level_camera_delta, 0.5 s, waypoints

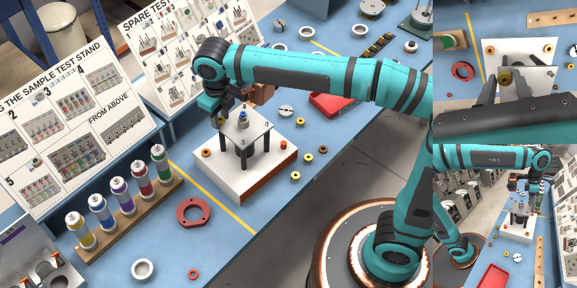R -66 1010 834, 0 100 0, 61 0 79, 33. Camera 1216, -6 80 60, 100 7 0

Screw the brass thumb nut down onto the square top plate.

R500499500501496499467
